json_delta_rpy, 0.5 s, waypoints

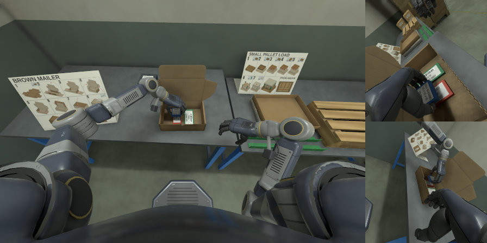R 340 -213 141, 6 9 -99, 57 82 11, 66, tips 15 6 124, 22 87 125, 4 87 125, -13 88 122, -27 90 109. L 535 39 67, 7 0 -100, -1 100 0, 50, tips 15 -16 124, 21 -81 125, 4 -81 125, -13 -81 122, -28 -80 109. Base. Head 0 57. Camera 103 0 647, 54 0 -84, 0 -100 0

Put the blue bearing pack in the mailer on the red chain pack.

{"right": {"position": {"x": 0.3, "y": 0.8, "z": 0.2}, "rotation": {"roll": -0.3, "pitch": -0.2, "yaw": 0.2}, "thumb": {"thumb_x": -0.2, "thumb_y": 0.0, "thumb_z": -0.1}, "index": {"index_x": -0.1, "index_y": 0.5, "index_z": 0.0}, "middle": {"middle_x": 0.0, "middle_y": 0.6, "middle_z": 0.0}, "ring": {"ring_x": 0.0, "ring_y": 0.2, "ring_z": 0.0}, "little": {"little_x": 0.1, "little_y": 0.1, "little_z": 0.0}}, "left": {"position": {"x": 0.1, "y": -0.1, "z": -31.8}, "rotation": {"roll": 0.0, "pitch": -0.3, "yaw": 0.1}, "grip": 0.38, "thumb": {"thumb_x": 0.9, "thumb_y": -28.0, "thumb_z": -6.2}, "index": {"index_x": -0.5, "index_y": 16.5, "index_z": -2.1}, "middle": {"middle_x": -0.5, "middle_y": 7.0, "middle_z": -1.1}, "ring": {"ring_x": 0.8, "ring_y": 5.4, "ring_z": -0.2}}, "base": {"forward": 0.1, "left": 0.0, "turn_left": 0.0}}
